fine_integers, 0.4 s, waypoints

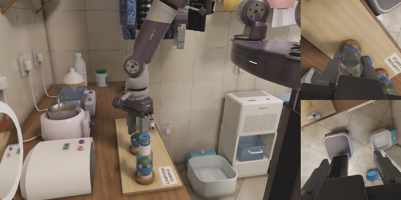R 329 -242 1120, 0 0 -100, 0 -100 0, 94. L 496 85 880, -1 0 -100, -70 72 1, 45. Camera 475 720 1236, -3 -93 -36, -100 3 1
32858,-24194,112006,31400,2,20,9400,49619,8459,87969,11818,-29039,-113,4498

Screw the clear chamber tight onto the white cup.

32954,-24167,111990,31396,0,8,9400,49584,8444,87943,19793,-24347,-180,5415
